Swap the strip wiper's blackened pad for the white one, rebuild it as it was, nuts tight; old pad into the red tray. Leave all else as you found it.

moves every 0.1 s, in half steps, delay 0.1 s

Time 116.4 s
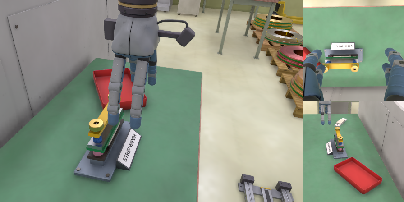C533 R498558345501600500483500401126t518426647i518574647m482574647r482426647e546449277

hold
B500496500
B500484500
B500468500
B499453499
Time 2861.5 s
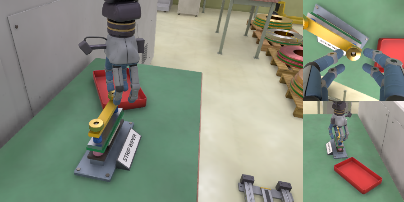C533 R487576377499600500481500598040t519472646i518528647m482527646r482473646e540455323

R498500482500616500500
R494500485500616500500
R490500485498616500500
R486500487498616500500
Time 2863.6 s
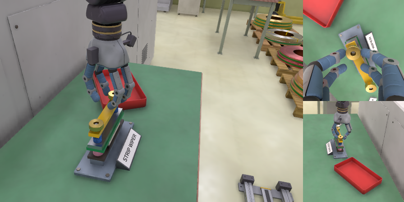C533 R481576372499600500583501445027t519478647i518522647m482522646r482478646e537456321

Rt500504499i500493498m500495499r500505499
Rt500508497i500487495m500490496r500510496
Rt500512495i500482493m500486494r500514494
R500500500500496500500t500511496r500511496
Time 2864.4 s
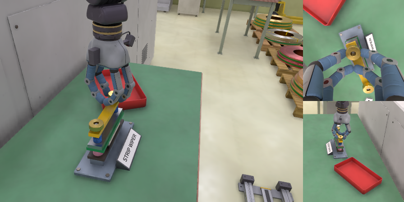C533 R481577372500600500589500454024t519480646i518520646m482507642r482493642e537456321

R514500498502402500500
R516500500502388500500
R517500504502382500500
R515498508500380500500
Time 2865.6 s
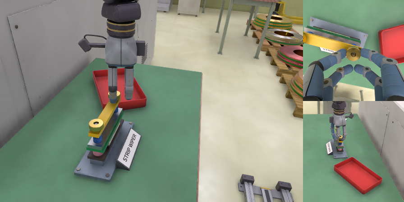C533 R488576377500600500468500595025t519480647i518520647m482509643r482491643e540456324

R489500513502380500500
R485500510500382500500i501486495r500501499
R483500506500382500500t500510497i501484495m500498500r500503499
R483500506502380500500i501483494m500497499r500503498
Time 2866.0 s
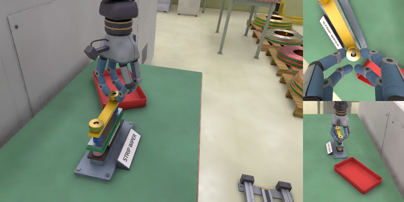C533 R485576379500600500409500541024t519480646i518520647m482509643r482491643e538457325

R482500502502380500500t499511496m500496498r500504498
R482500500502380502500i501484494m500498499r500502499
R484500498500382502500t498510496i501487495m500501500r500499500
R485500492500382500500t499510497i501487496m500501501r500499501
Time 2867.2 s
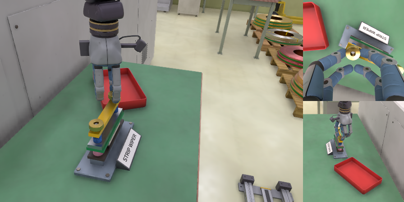C533 R479576374500600500535500407025t519479647i518520647m482509643r482491643e535457323

R504500496500474500500t499510497i502487496m500499500r500501500
R502500498500492500500i502487496m500497499r500503499
R500500500i502488496
Rt500509497i502489497m500499500r500501500
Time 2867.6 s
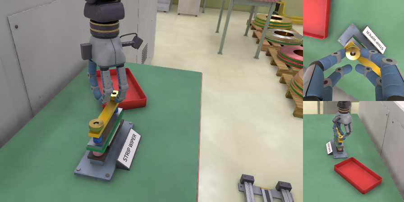C533 R480576373500600500558500419024t519479647i518519647m482510643r482490643e536457322

R500500500500504500500t500504498i501494498m500501500r500499500
R498500500500508500500t500499500i500499500
R498500502500520500500i500501500m500502500r500498500
R496500504500534500500
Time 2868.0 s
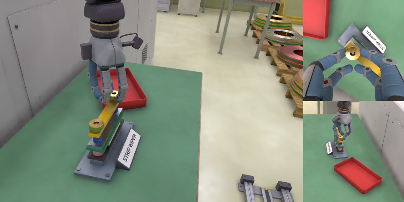C533 R480576373500600500556500417026t519478647i518520647m482510643r482490643e536457322

R497500508500558500500t500499500i500501500m500502501r500498501
R497500512500584500500i500501500m500502501r500498501
R500500516500602500500t500495500i500505500m500506501r500494501
R500500516498610500500t500493500i500507500m500513502r500487502
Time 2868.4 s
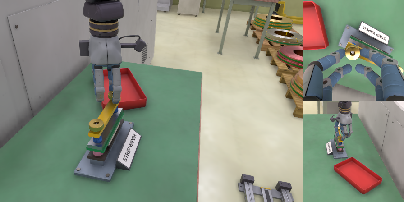C533 R479576375500600500511500401029t519476647i518522647m482512644r482488644e535458324

R502500516498612500500t500495500m500514502r500486502
R506502515500610500500t500499500m500511502r500489502
R510502515500610500500t500501499
R514500513498610500500m500503501r500497501
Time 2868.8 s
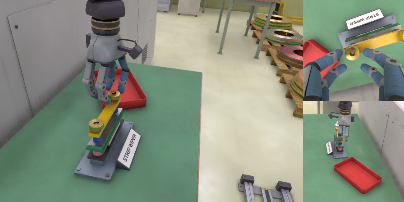C533 R480576378500600500439500421041t519471647i518528647m482525646r482475646e536458325

R515500508498610500500m500502500
R515500506500610498500
R516500502500610498500r500499500
R518500500498610500500
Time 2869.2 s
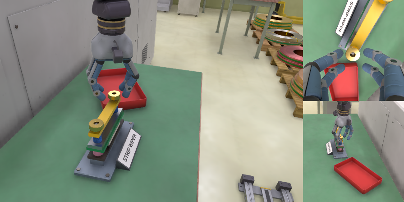C533 R482576380500600500403500477040t519472646i518528647m482527646r482473647e537458326

R518500496498610500500
R515500494500610500500
R513500490500610500500
R511500489500610500500
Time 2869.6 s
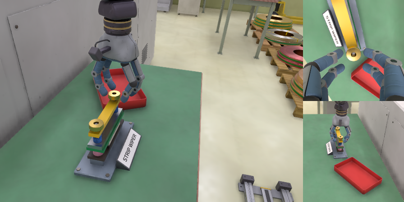C533 R486576379500600500420500559040t519472646i518528647m482528646r482472647e539456325

R507500491498588500500
R503500494500546500500
R502500498500514500500
hold
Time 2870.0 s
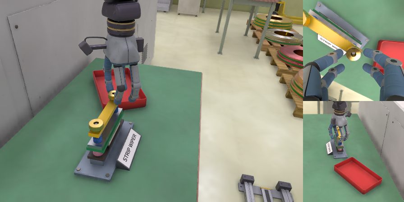C533 R487576378500600500458499591040t519472646i518528647m482528646r482472647e540456324

hold
Rt500503500i500495499m500497500r500504499
Rt500506500i500494499m500493500r500505499
Rt500509500i500494500m500494500r500505500
Rt500504500i500495500r500504500
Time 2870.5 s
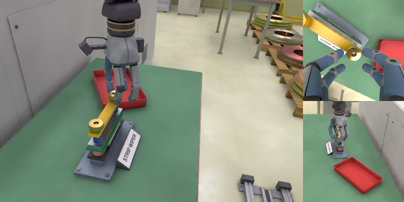C533 R487576378500600500458500591035t519474646i518525646m482526646r482475646e540456324

Rt500504500i500496500m500495500r500504500
Rt500499500i500499500r500504500
Rt500501500i500498499m500499500r500501500
Rt500505498i500492497m500495498r500506498
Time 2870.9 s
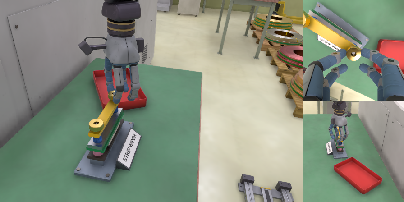C533 R487576378500600500458500591028t519478647i518523647m482519646r482480646e540456324

Rt500510497i500485495m500489496r500511496
Rt500512496i500482494m500486495r500514495
R500500502500494500500
R498500502500486500500t500512496i500482494m500493498r500507498
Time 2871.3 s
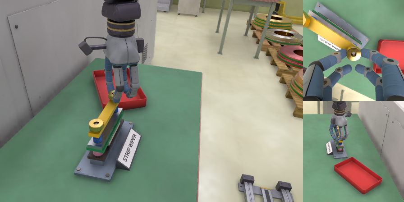C533 R487576378500600500456500590024t519480646i518521646m482507642r482492642e540456324

R498500504500470500500m500497499r500503499
R495500507500450500500
R493500509500426500500
R489500509502406500500
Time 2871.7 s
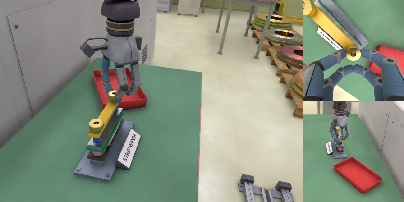C533 R486576379500600500430500571024t519481646i518520646m482506642r482493642e539457325

R487498508502392500500t499511497i500484495m500499500r500501500
R485498508502386500500t499510497i500485495m500500499
R485500506500386500500t498509497i500486496m500501500r500499501
R482500502500386502500t499508497i500489497m500502501r500498501
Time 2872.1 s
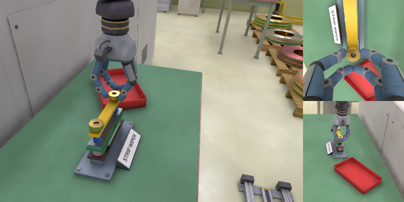C533 R483576380500600500400500502023t520481647i518520646m482507642r482492642e537458325

R482500500502386502500t499507498i501491498m500504502r500496502
R482498498502386502500t499507498i501492498m500504502r500496502
R485500492502386500500t499507498i501493498m500504501r500496501
R487500489502384500500t499507498i501493498
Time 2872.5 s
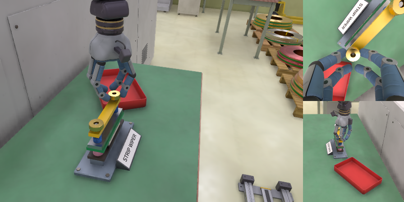C533 R480576379500600500428500431025t519479647i518520647m482511644r482488644e536458325

R490500485502384500500t499505498i501494498m500503501r500496501
R492498485500386502500t499507497i501492497m500501500r500499500
R496500482500388500500t499508497i501491497m500499499r500501499
R500500482500386500500t499509497i501490497m500497499r500503499
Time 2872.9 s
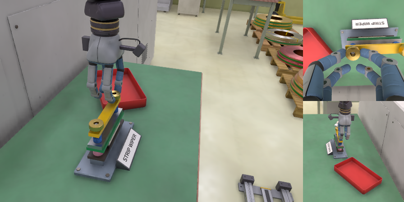C533 R479576376500600500500500400025t519479647i518520646m482512644r482486644e535458324

R500500484500396500500t499511496i501488496m500495498r500505498
R505498487500418502500t500508498i501493498m500500501r500500501
R503500492500446502500t500509497i501490497m500500501r500501500
R504500496500474500500i501489497m500500501
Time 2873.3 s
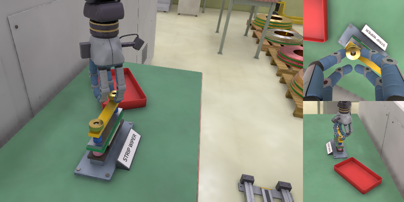C533 R479576373500600500555500417025t519479647i518520646m482510644r482489644e536457322

Rt499508497i501492497m500501500r500499500
Rt499507498i501493498m500502500r500498501
Rt499508498i501492498m500501500r500499500
R500500500500504500500t500504499i501496499
R498500500500508500500t501500500i500499500m500499500r500501500
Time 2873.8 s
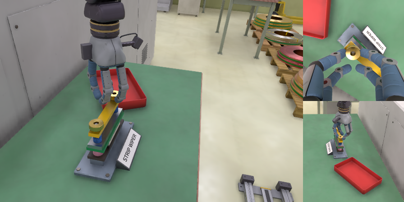C533 R480576373500600500557500418025t519479647i518520647m482511644r482488644e536457322

R498500502500520500500i500501500
R498500504500534500500t500499500m500501500r500499500
R497500508500560500500i500501500
R497500512500588500500t500499500i500501500r500498500
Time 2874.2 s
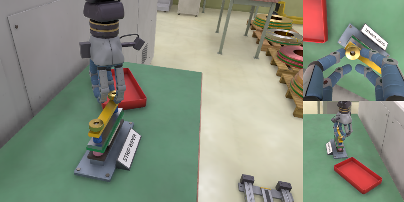C533 R479576374500600500536500407029t519477647i518521647m482512644r482488644e536457323

R498500516498608500500t500496499i500505499m500506500r500494500
R502500518498614500500t500492499i500507500m500513502r500488502
R504502518498616500500i500506500m500514502r500487502
R508500515500616498500t499498500m500511502r500490502
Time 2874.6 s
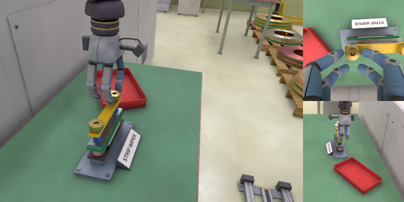C533 R479576377500600500460500408041t519470646i518527646m482522645r482478645e535458325

R510500515500616498500i500501500r500494501
R514500513500616500500
R515500508498616500500t500501500
R517500504498616500500m500501500
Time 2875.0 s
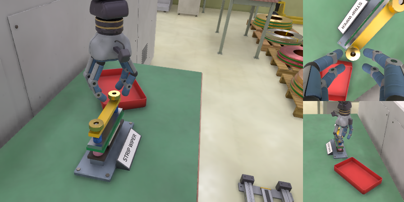C533 R482576380500600500406500466041t518471646i518528647m482527646r482473646e536458326

R518500502500616500500
R518500498500616500500
R517500494498616500500
R515502492498616500500
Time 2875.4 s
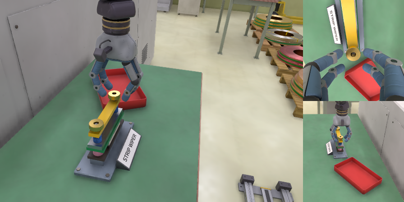C533 R485576380500600500407500536040t518471646i518528647m482528646r482473646e538457325

R513500488500616500500
R509500487500616498500
R508500483498616498500
R504502483498616500500
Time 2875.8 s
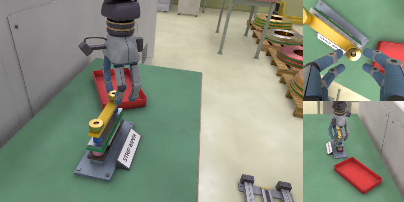C533 R488576377500600500471500596040t518471646i518528647m482528646r482473646e540456323

R500500482500616500500
R496500482500616500500
R494500485498616500500
R490500485498616500500
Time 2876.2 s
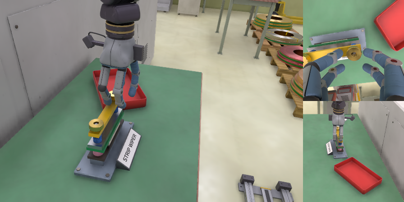C533 R487576374500600500541500591040t518471646i518528647m482528646r482473646e540455322

R486500487498616500500
R485500490500616500500
R485500494500616500500
R484500498500616498500
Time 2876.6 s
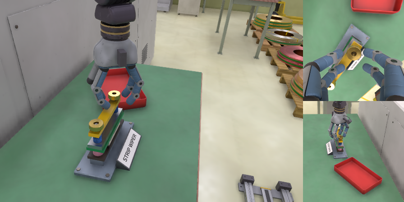C533 R484576371500600500597500523040t518471646i518528647m482528646r482473646e539455321

R482500500498616500500
R482500504498616500500
R488500503498592500500
R492500503500548500500
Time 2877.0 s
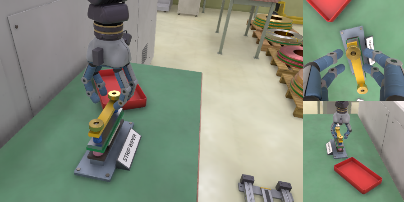C533 R481576372500600500587500450040t518471646i518528647m482528646r482473646e537456322

R498500500500514500500
hold
hold
Rt500503500i500497500m500497500r500503500
Rt500507500i500495500m500494500r500504500
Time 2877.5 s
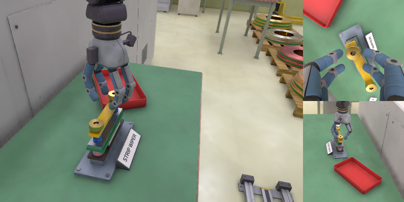C533 R481576372500600500583500445040t518472646i518528647m482527646r482473646e537456322

Rt500510500r500504500
Rt500505500i500495500r500504500
Rt500504500i500495500m500496500r500504500
Rt500499500i500495500m500496500r500504500
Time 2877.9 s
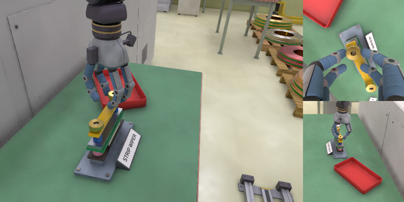C533 R481576372500600500583500445027t518479647i518522647m482522646r482478646e537456322

Rt500501500i500499500m500500501r500501500
Rt500506498i500493498m500495498r500505498
Rt500511496i500488495m500489496r500511496
Rt500513495i500483494m500485494r500515495
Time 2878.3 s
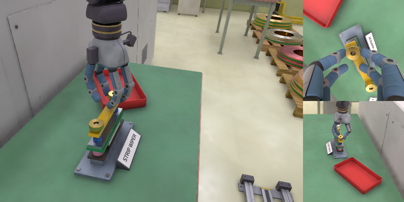C533 R481576372500600500583500445026t518479647i518521647m482518646r482481645e537456322

R500500500500494500500i500484494m500489496r500511496
R502500500500486500500t500513496i500483494m500493498r500507498
R506500497500470500500m500498499
R508500497502450500500m500498500r500502500
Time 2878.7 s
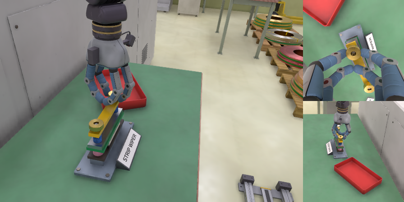C533 R481576372500600500589500454024t519480646i518520646m482507642r482493642e537456321

R512500497502426500500t500512496m500499500
R514500496500402500500t500511496i500486495m500500501r500499500
R516500500500388500500t499510497i500487496m500501501
R519500504500382500500t499509497i500488496m500502501r500498501
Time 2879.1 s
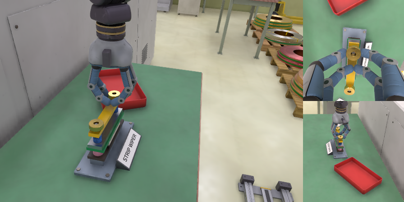C533 R483576371500600500600500504024t519480646i518520646m482507642r482492642e538455321

R517498508502380500500m500503500r500497501
R515498510502380500500t499508498i500489497m500503501
R512500513500382500500t499507498i501490497m500503501r500497501
R508500515500382502500t499507498i501489497
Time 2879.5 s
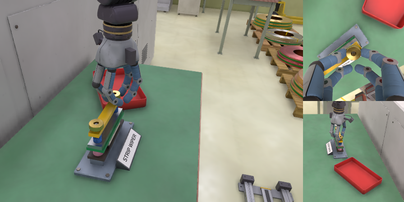C533 R487576373500600500557500582025t519480647i518521647m482510643r482490643e540455321

R506500517500380500500t499508497r500499500
R502500518502380500500
R496500519502382500500
R498500516500382500500
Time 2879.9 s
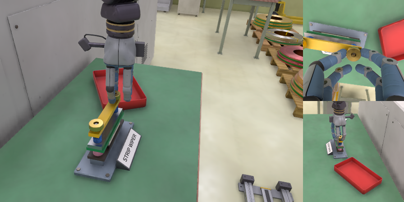C533 R487576377500600500478500597024t518480647i518521647m482511644r482489643e540456323

R492500515500380500500i501489496
R490500515500380500500t500509497i501487496m500497499r500502500
R487500512502382502500t500508497i501488496m500499499r500501500
R485500508502382502500i501489497r500500501
